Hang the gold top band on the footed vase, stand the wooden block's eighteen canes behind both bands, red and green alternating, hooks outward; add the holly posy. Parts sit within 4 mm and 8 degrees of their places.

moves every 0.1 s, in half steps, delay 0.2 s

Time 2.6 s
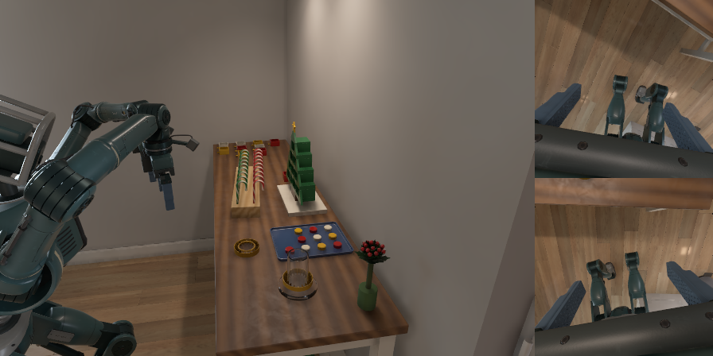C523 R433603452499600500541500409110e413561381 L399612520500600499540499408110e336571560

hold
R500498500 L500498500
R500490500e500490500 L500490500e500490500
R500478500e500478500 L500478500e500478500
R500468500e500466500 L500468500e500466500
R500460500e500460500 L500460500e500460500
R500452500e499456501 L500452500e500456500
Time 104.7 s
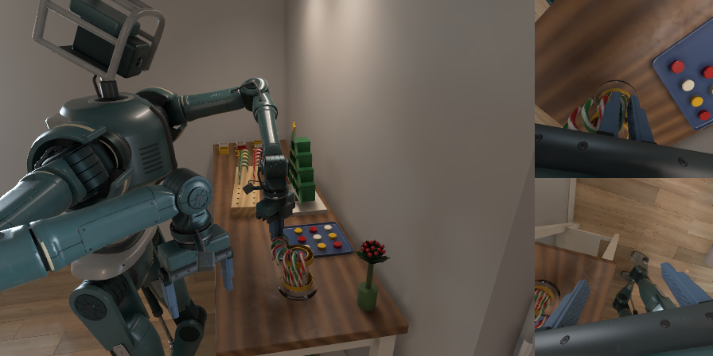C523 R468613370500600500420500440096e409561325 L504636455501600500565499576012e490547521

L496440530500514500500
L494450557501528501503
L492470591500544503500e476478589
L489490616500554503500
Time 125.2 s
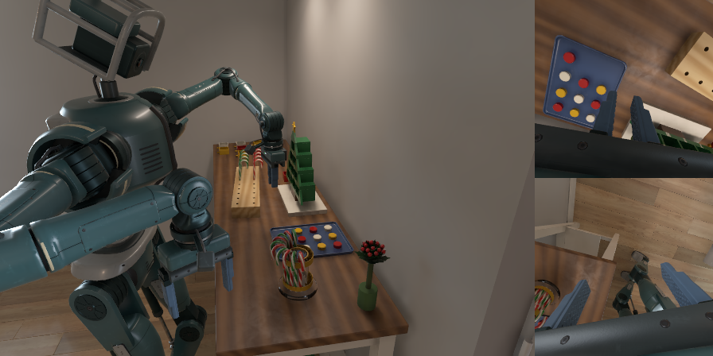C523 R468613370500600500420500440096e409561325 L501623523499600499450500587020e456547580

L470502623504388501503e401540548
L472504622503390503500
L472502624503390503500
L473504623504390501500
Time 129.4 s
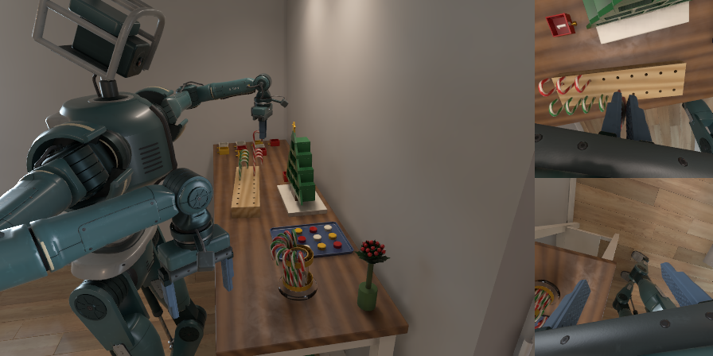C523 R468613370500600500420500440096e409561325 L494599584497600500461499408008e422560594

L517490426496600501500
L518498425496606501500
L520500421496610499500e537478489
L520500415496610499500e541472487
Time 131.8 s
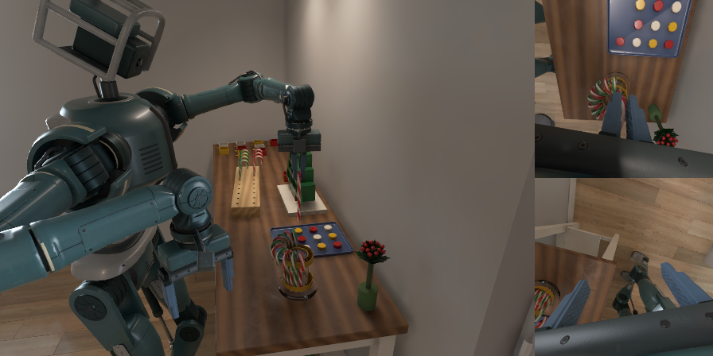C523 R468613370500600500420500440096e409561325 L520596464500600499599500489008e488545533

L501508493
L500504500499502499500
hold
hold
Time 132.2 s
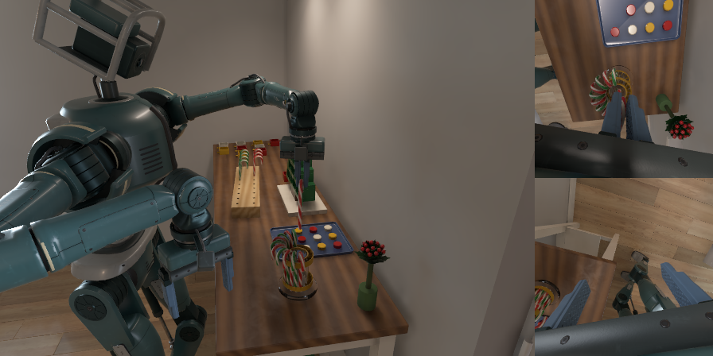C523 R468613370500600500420500440096e409561325 L521598460500600499598499481008e489547529

L501504501
L501512501
L501528501
L500542500
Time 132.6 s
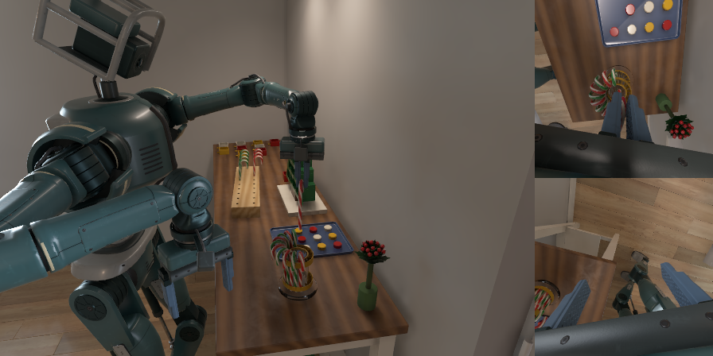C523 R468613370500600500420500440096e409561325 L521599460501600499598499481008e489547530

L500552500
L500558500
L500562503
L500564503
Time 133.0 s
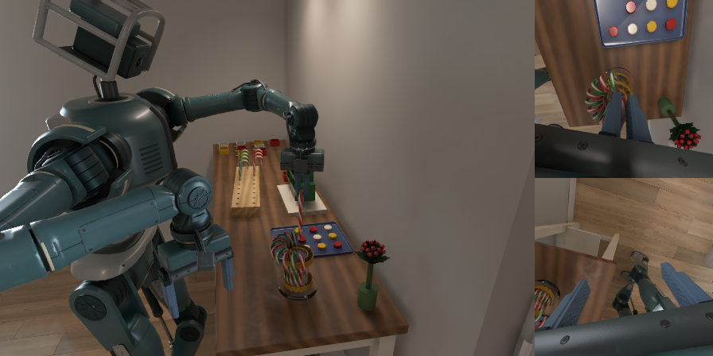C523 R468613370500600500420500440096e409561325 L521609460501600499598499481008e490552530

L500568500
L499574499
L499572501
L499564501
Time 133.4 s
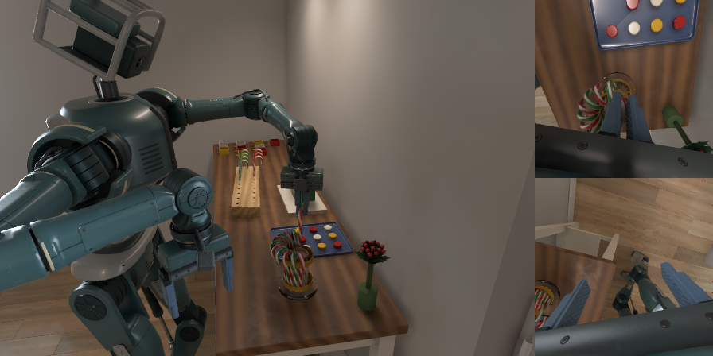C523 R468613370500600500420500440096e409561325 L521624461500600499598499481008e490559530

L499552501
L500538500
L500524500
L500512500500500500503
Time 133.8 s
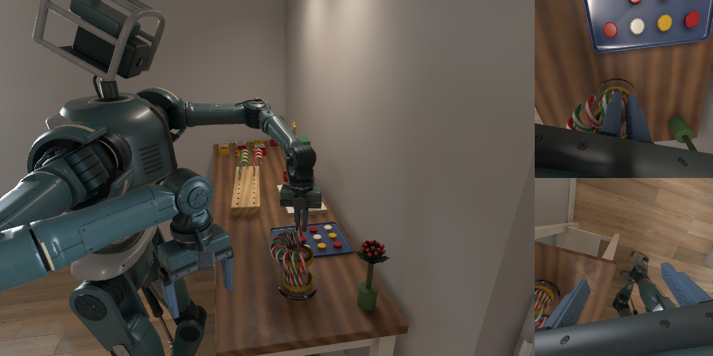C523 R468613370500600500420500440096e409561325 L521635461500600499598499481008e490565529

L500504500
hold
hold
hold
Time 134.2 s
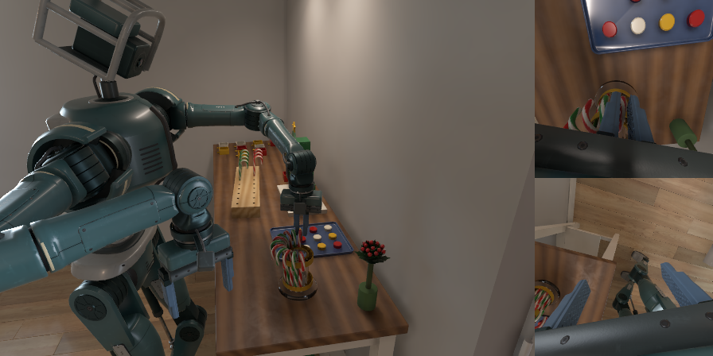C523 R468613370500600500420500440096e409561325 L521637461500600499598499481011e490566529

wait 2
L500492500
L500482500
L500458503500498500500
L497442508500492500500
L492440528500472500500e493458533
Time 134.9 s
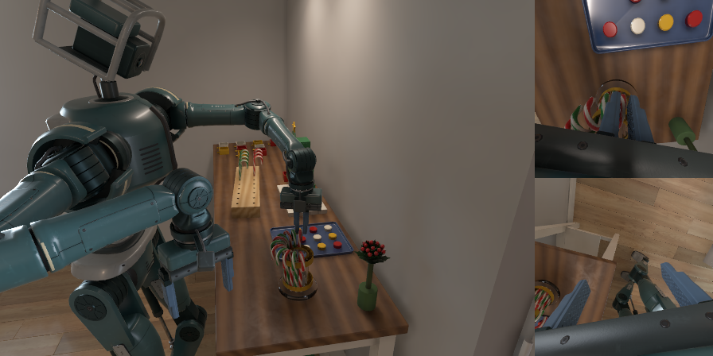C523 R468613370500600500420500440096e409561325 L521632461500600499598499482011e490564529

L483452551500450500503
L475472582500422500500
L468490600500402503500
L463500610500392503500
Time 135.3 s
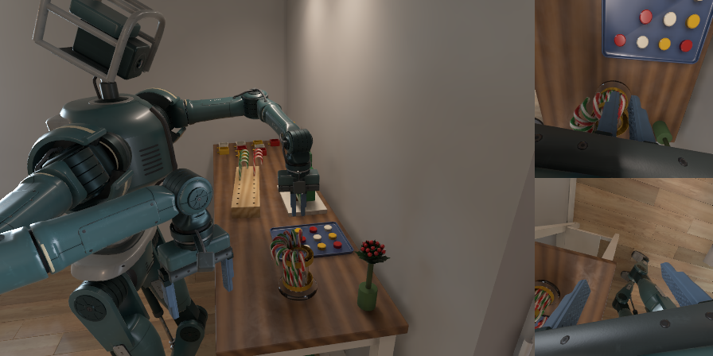C523 R468613370500600500420500440096e409562325 L518622471501600499599499516014e488557540

L463502610500390503500
L465502612501390501500
L465502612501390501504e434498592
L462502612501390501500e427494585
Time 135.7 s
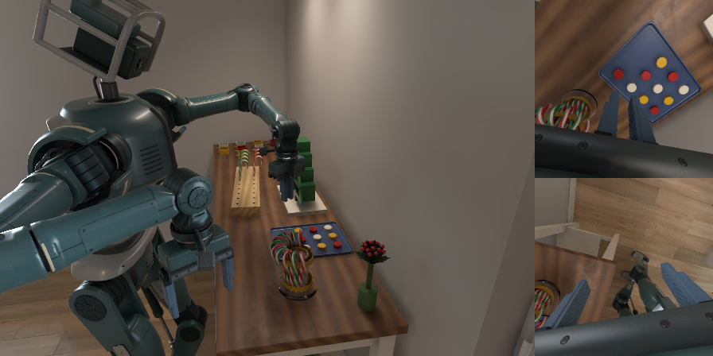C523 R468613370500600500420500440096e409562325 L511622494500600499559501581014e477557561

L462504612501390501500
L463504610501390501500
L465500612501390501503
L465502612501390501500
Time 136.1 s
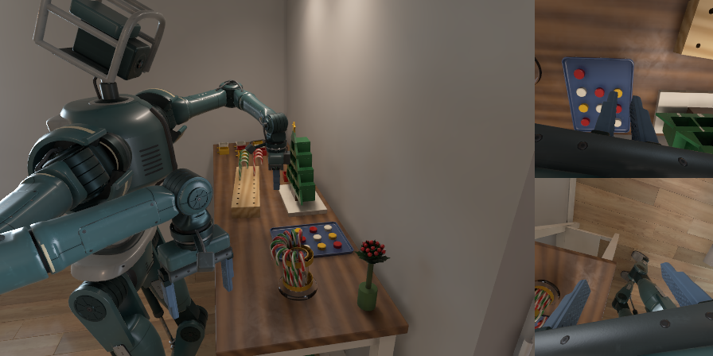C523 R468613370500600500420500440096e409562325 L503623517500600499484501599018e460557579

L465502612501390501500e405510550
L463502610503390503500e402506541
L463502610503390503503
L463504610503392500500
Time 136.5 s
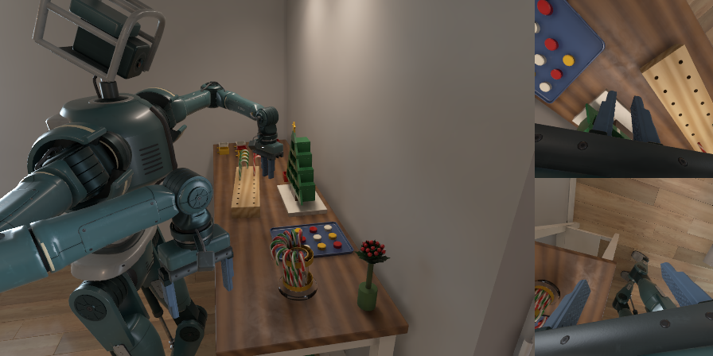C523 R468613370500600500420500440096e409561325 L496623541499600499419499558021e440559590

L465502612503392500500
L463502613504390501500
L465502612504390501503
L463502610504390501500
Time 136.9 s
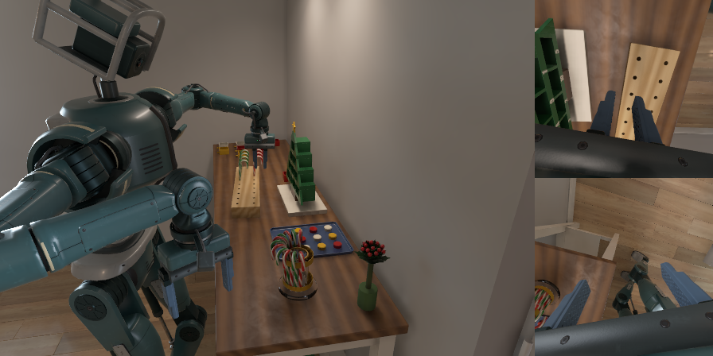C523 R468613370500600500420500440096e409561325 L489624564498600499401498483024e421562594

L463502610504392501500
L463502610504392501500e448512496
L465504609504394501500e459514496
L470510592504408501500e472508497
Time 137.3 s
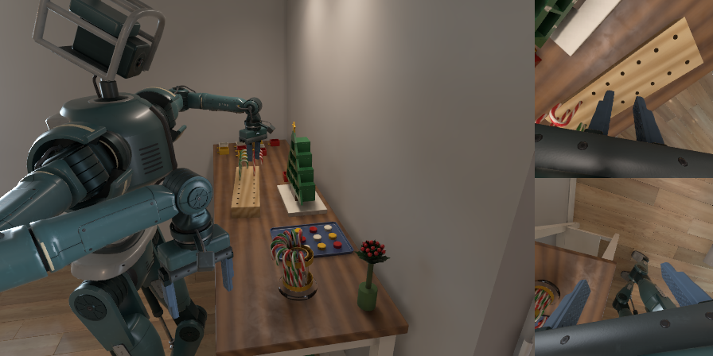C523 R468613370500600500420500440096e409561325 L482624588497600500442498418027e408564595

L476514572504430501503e483508497
L484516544503458500500e487526496
L494516520501480499500e496540496
Le500528497
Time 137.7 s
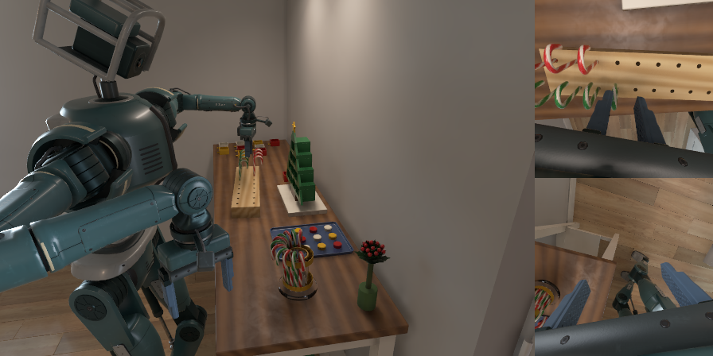C523 R468613370500600500420500440096e409561325 L476627603497600500491499400030e403568594

L501504499
hold
hold
hold
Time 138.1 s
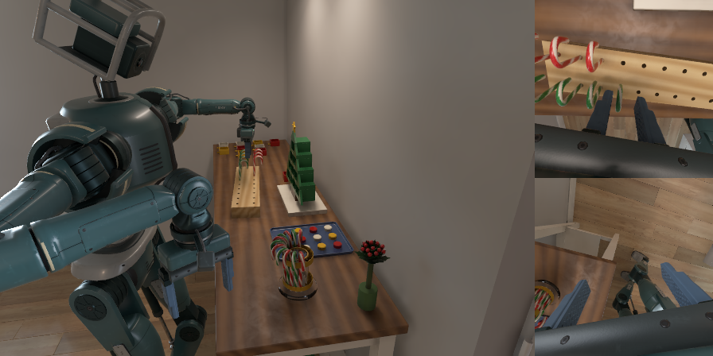C523 R468613370500600500420500440096e409561325 L477628604497600500494500400030e403571593

hold
L500506500
L499514501
L499526501
L500534503
L501538501
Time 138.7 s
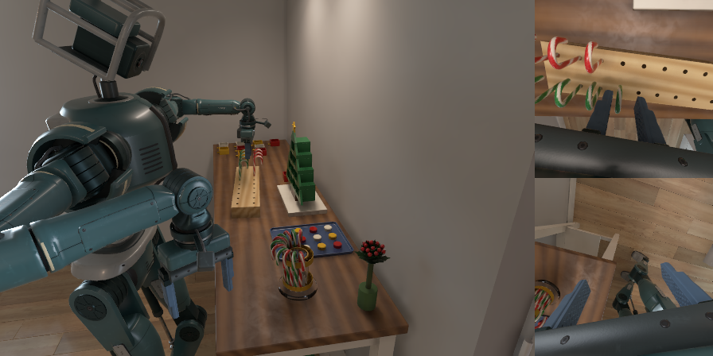C523 R468613370500600500420500440096e409561325 L477630604497600500494500400030e403571594

L500538500
L499528499
L500518500499500499478
hold
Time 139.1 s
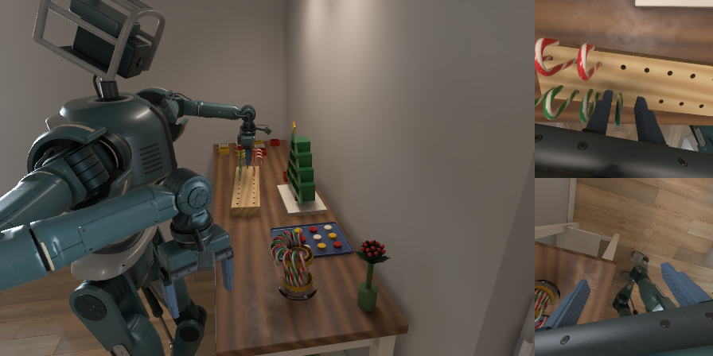C523 R468613370500600500420500440096e409561325 L477638604497600500494500400030e405570594

hold
L500500500
hold
L500500500500500500497
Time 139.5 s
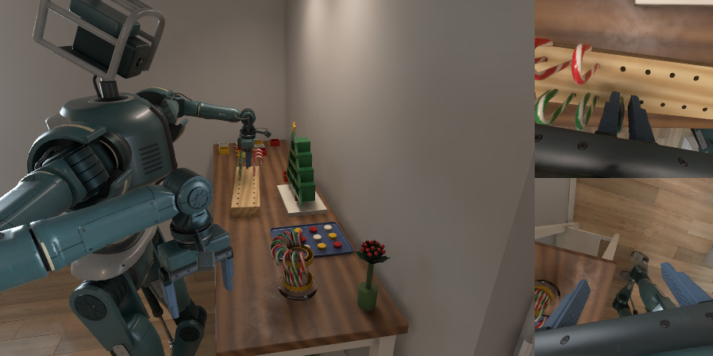C523 R468613370500600500420500440096e409561325 L477639604497600499494499400009e405570594

hold
hold
L500498500
L500492500
L500478500
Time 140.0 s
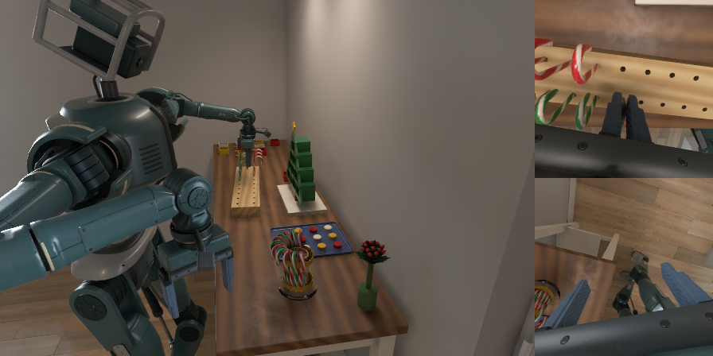C523 R468613370500600500420500440096e409561325 L477639604497600499494499400008e405570594

L500454497e496508499
L501428493500502500500e496508499
L503408477500508500500e496506499
L503396460499516501500e503502500
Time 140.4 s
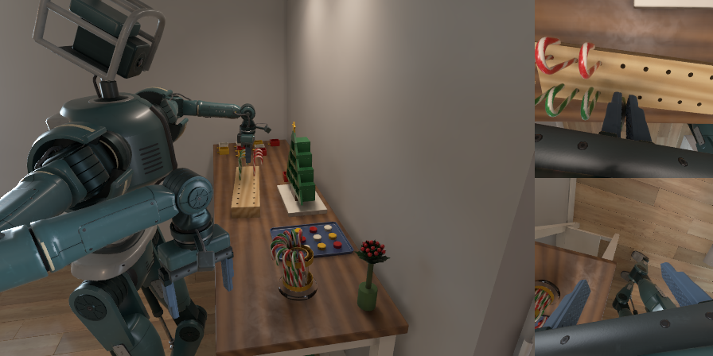C523 R468613370500600500420500440096e409561325 L477630603498600499493499400008e403571594

L503396443499522501500
L504402434499526501500
L506410426499534501500
L510416422499544501500
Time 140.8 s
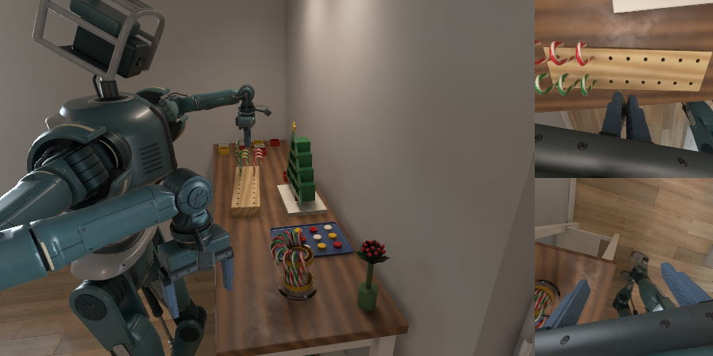C523 R468613370500600500420500440096e409561325 L477609593497600499479499402008e405571594

L515436422497562500500
L520462426497580500500
L524484431497594500500
L528496432496604501500
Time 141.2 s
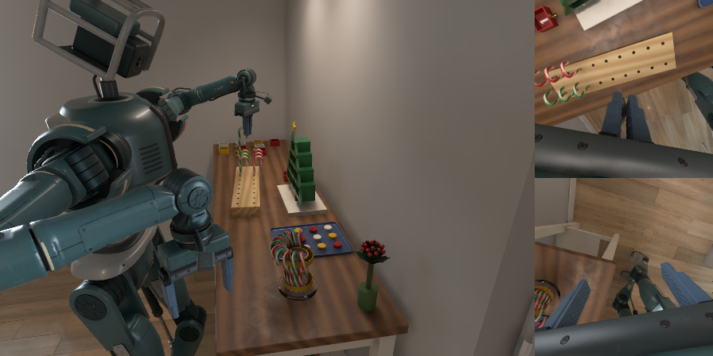C523 R468613370500600500420500440096e409561325 L479595577497600500440498420008e412566595

L531500429494608500500
L532500422496608499500
L535500417496608499500
Re501500501 L538500411496610499500e566460487
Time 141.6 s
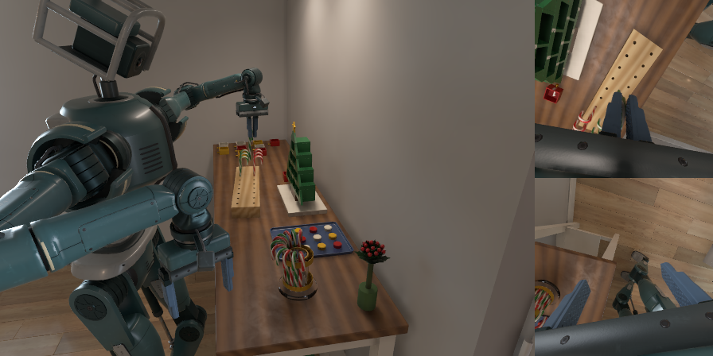C523 R468613370500600500420500440096e409561325 L485595562497600500401497484008e422560594

L539500407496610499500e572454482
L539498407497608497500e576452474
L538502405497608500500e579456469
L539500407497610500500
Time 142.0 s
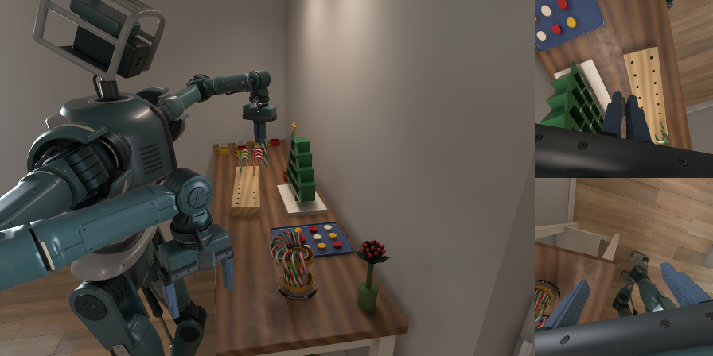C523 R468613370500600500420500440096e409561325 L493595543498600500419499558008e437552591

L538500405497610500500
L539500404497608497500
L539500404497608497500e576474443
L539500407499608499500e575476436
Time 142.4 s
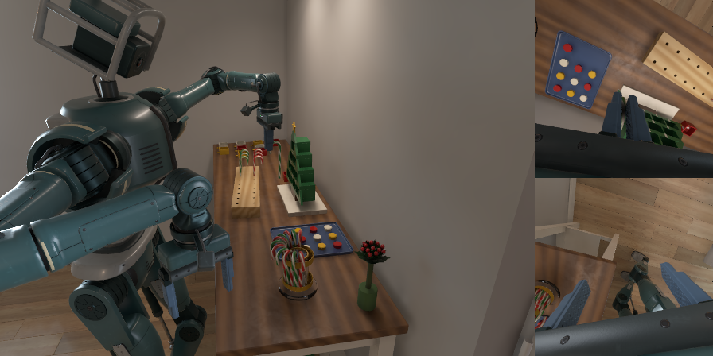C523 R468613370500600500420500440096e409561325 L501595523498600500484500599008e454544581

L539498407499610499500
L539500407497610500500
L539500407497608500500
L541500405499608499500
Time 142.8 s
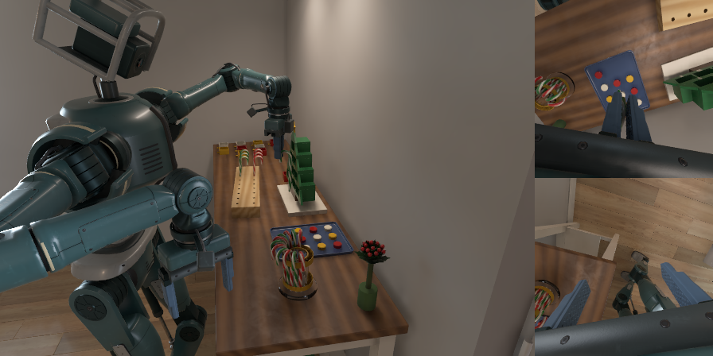C523 R468613370500600500420500440096e409561325 L509595503499600500558501581008e469541567

L539500404497608497500e555498416
L539500404499608499500
L542500398499604499500
L545502392500598497500
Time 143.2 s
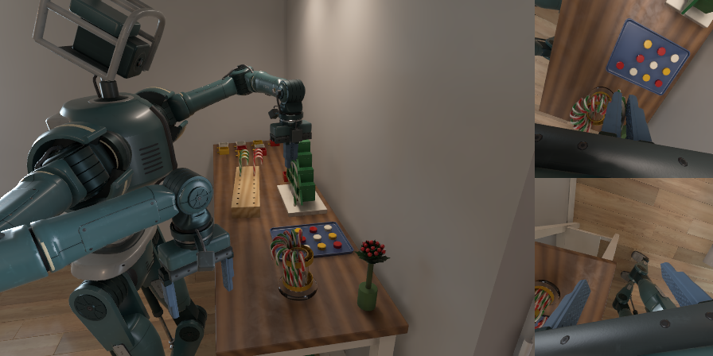C523 R468613370500600500420500440096e409561325 L517595483499600499599501517008e481541549

L542504398500584497500
L537510412499566499500
L525514441499542499500
L514514472499522499500
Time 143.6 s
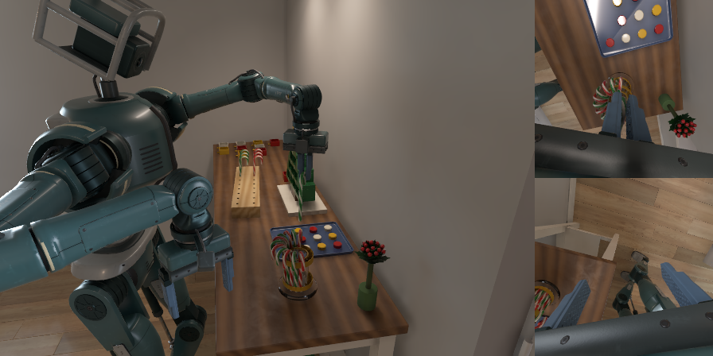C523 R468613370500600500420500440096e409561325 L525596462500600499591500458008e489544528

L506508492
hold
hold
L501506501
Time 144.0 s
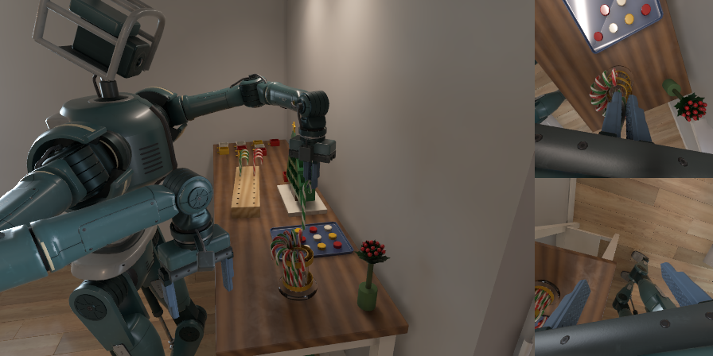C523 R468613370500600500420500440096e409561325 L527598458500600499586499449008e489546524

L501514501
L501528501
L501540501
L501552501
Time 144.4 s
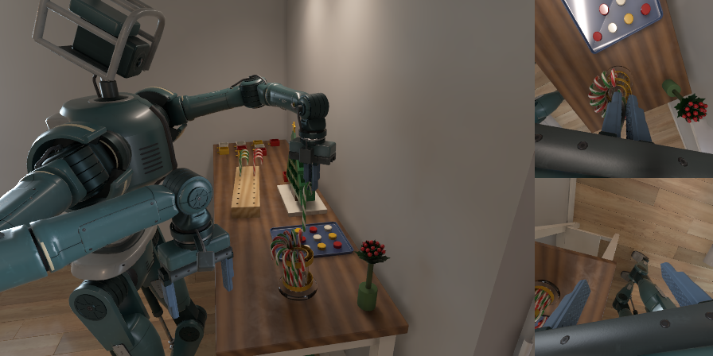C523 R468613370500600500420500440096e409561325 L527601458500600499586499449008e490547524

L503558500
L501562501
L500564500
L500570500
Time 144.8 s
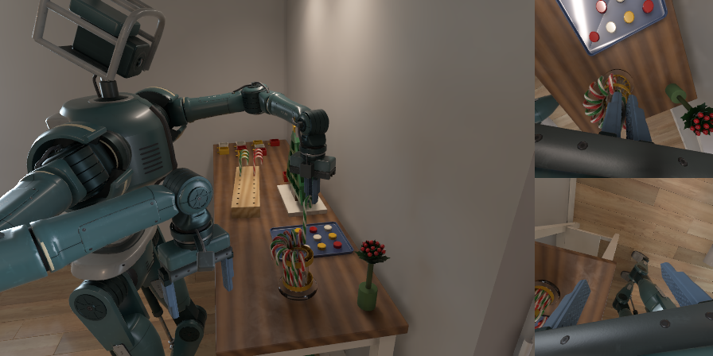C523 R468613370500600500420500440096e409561325 L528612458500600499586499449008e491553524

L499574501
L499572501
L500564500
L500552500
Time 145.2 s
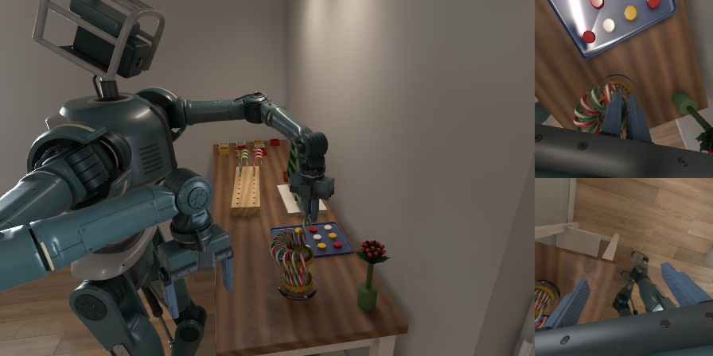C523 R468613370500600500420500440096e409561325 L527627458500600499586499450008e491561524

L501540501
L500524500
L499512501500502500504
L500504500
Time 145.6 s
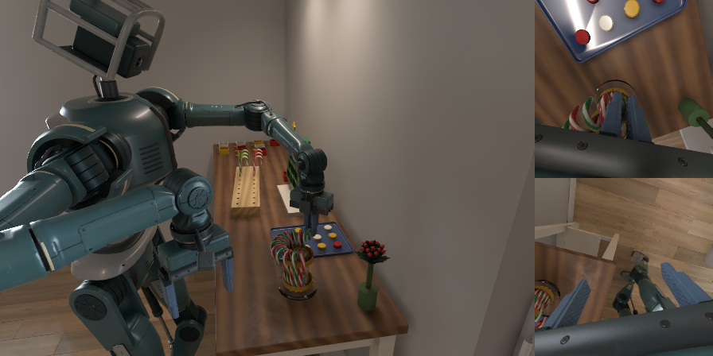C523 R468613370500600500420500440096e409561325 L528636458500600499586499450008e491565523

hold
hold
hold
L500492500
L500480500
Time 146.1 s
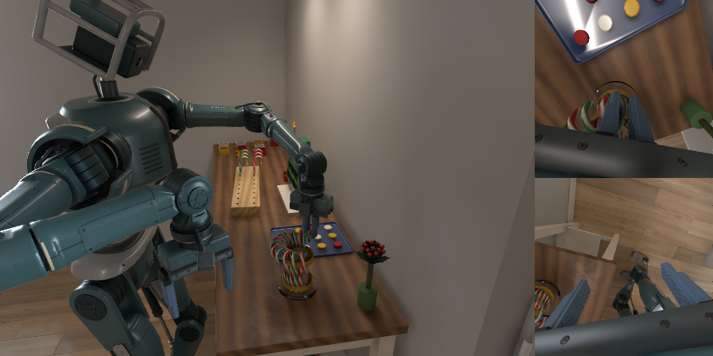C523 R468613370500600500420500440096e409561325 L528637458500600499586499449012e491566523

L499458501500498500500
Re501500501 L497442508500492500500e499460513
L490440530500472500500
L482450555500448500500
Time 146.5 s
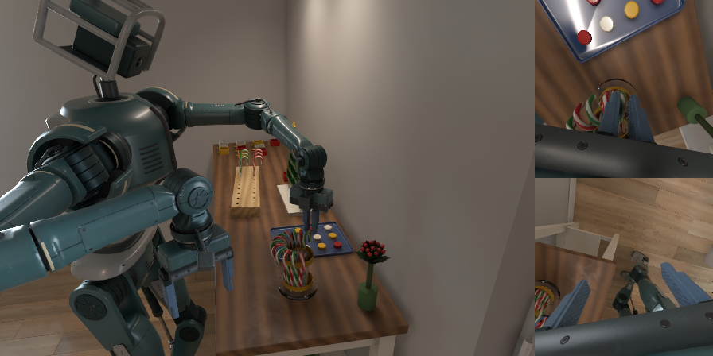C523 R468613370500600500420500440096e409561325 L527629459500600499587499451012e491561525

L470472583500422500500
L462490603500402503503
L458500613500392503500
L459502615500390503503
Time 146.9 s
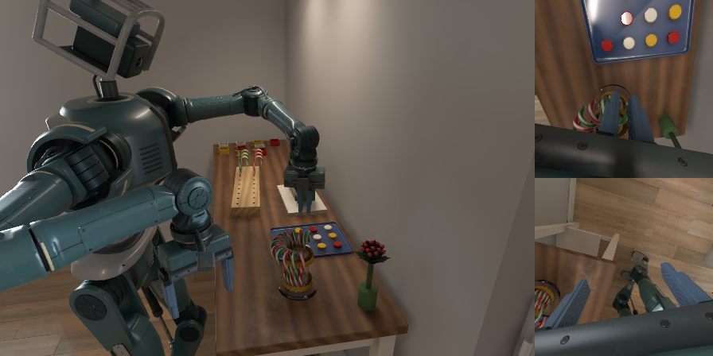C523 R468613370500600500420500440096e409561325 L522622475500600499600500500012e487555541

L459504615501390501500
L458502616501390501500e436490595
L458502616501390501500
L456502615501390501500
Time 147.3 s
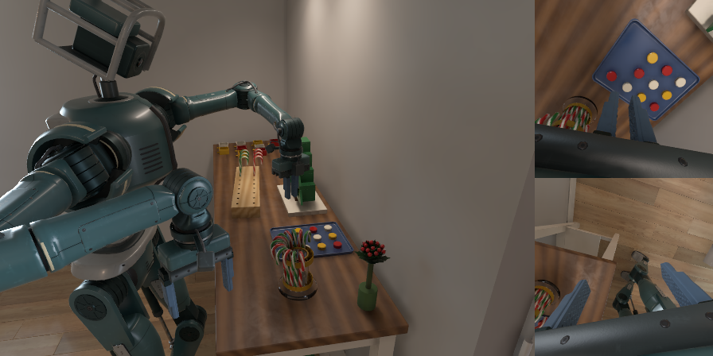C523 R468613370500600500420500440096e409561325 L514623499500600499571501571015e476554563

L458502613501390501503
L459502615501390501500
L459502615503390503500
L458502616503390503500e401508557
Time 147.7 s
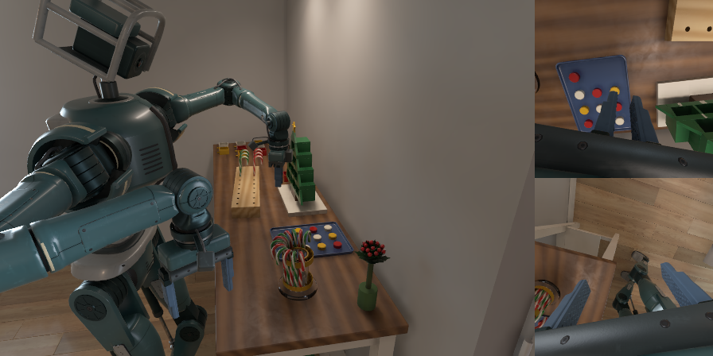C523 R468613370500600500420500440096e409561325 L505623523499600499500501600018e458555581

L459502615501390501500
L459502615503390500503
L458502613504390501500
L459502615503390503500
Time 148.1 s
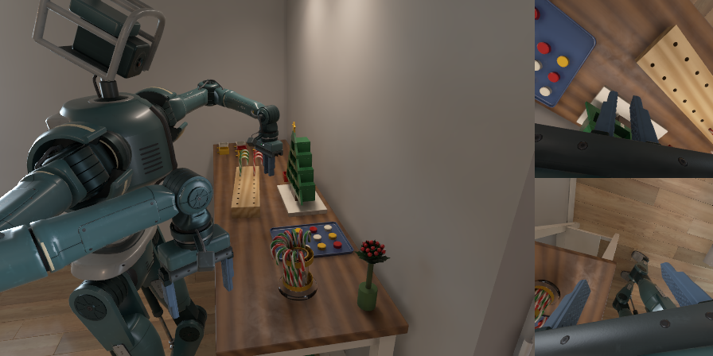C523 R468613370500600500420500440096e409561325 L497623547499600499428500570021e437559591

L462502615504390501500
L462502615504390501500
L473502615504392501500
L487502615504392501503
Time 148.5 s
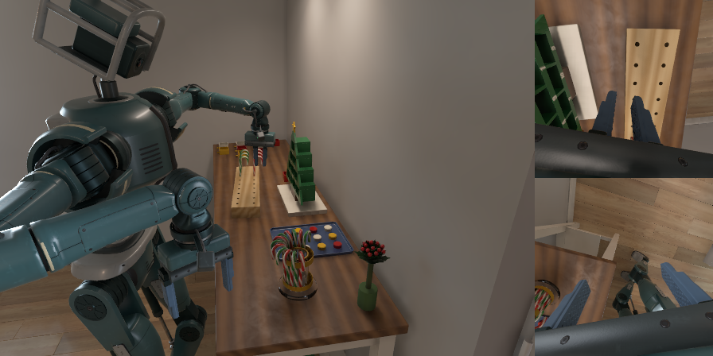C523 R468613370500600500420500440096e409561325 L489624571498600499400498498021e418563595

L503502613504390501500
L511502610504390501500
L517502610506392500500
L517504607506396500500
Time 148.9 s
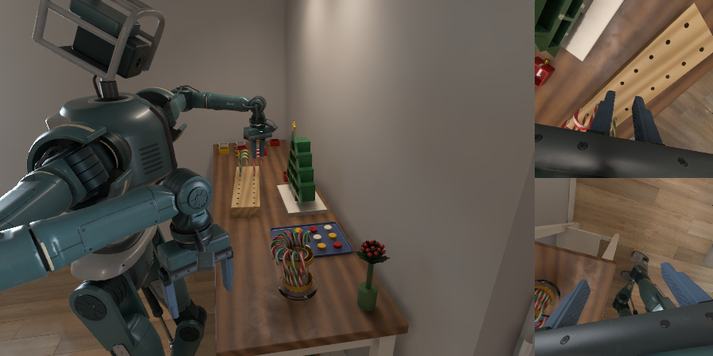C523 R468613370500600500420500440096e409561325 L488624595497600499431497427024e415563595

L514510593506410500500
L513514572504428499503
L509516542503456500500
L504516518503480500500
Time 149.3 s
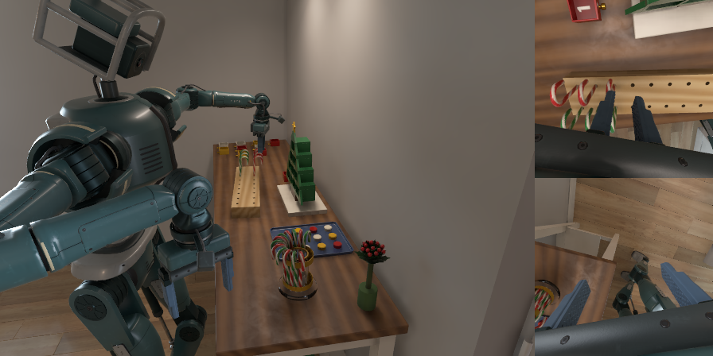C523 R468613370500600500420500440096e409561325 L491626614497600499490499400026e421562594

L500510506
hold
hold
hold
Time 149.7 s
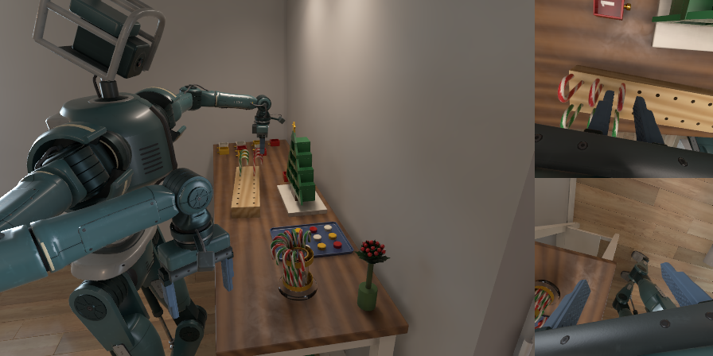C523 R468613370500600500420500440096e409561325 L492628617497600500499500400027e422562594

hold
L501506499
L501514499
L501526499
L501536499497500500500
L501540499
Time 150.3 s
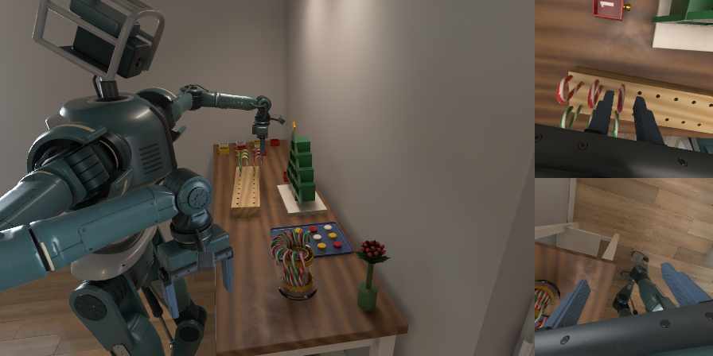C523 R468613370500600500420500440096e409561325 L492630616497600500499500400027e423563594

L500538500
L500528500
L500518500500500500480
hold
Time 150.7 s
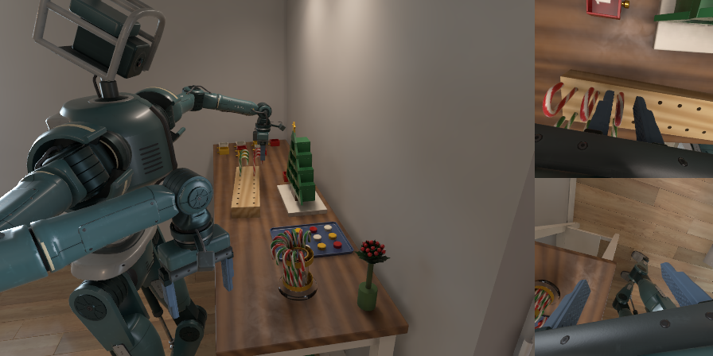C523 R468613370500600500420500440096e409561325 L492638616497600499499499400027e425563594

L500502500
hold
hold
L500492500
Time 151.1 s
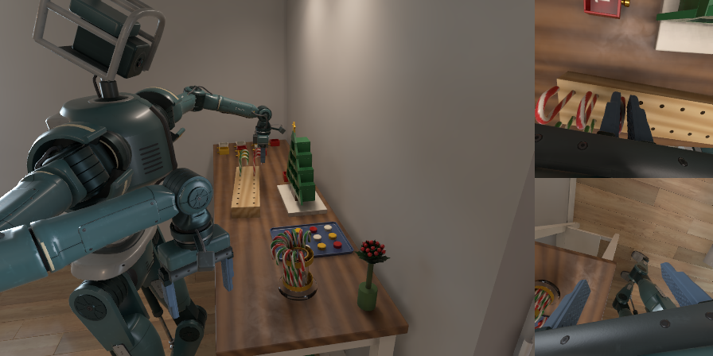C523 R468613370500600500420500440096e409561325 L492639616497600499499499400008e425563594

L500478500
L500452497
L501428493500502500500
L503406477500504500500
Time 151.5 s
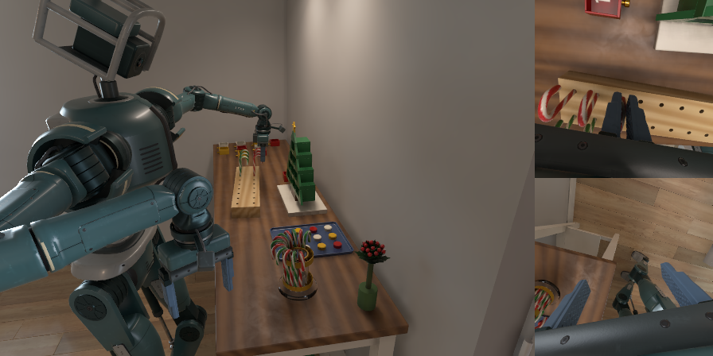C523 R468613370500600500420500440096e409561325 L492636616497600499499499400008e424563594

L504394459500508500500
L506390438500512500500
L506392424500516500500
L507402417500524500500
